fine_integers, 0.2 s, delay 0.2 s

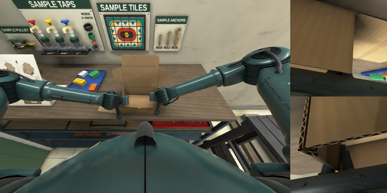R 498 -83 836, 60 -4 -80, 4 100 -1, 13. L 488 142 830, 64 -3 -77, 4 100 -1, 3. Base. Head 0 50. Camera 106 0 1314, 64 0 -77, 0 -100 0
49847,-8292,83611,482,24906,-349,1322,48775,14196,82953,397,24466,-282,283,0,0,0,2,8713

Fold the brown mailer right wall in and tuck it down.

49023,-8133,83934,333,24811,-12,855,48814,14262,82801,342,24411,-221,418,-7,10,0,4,8712
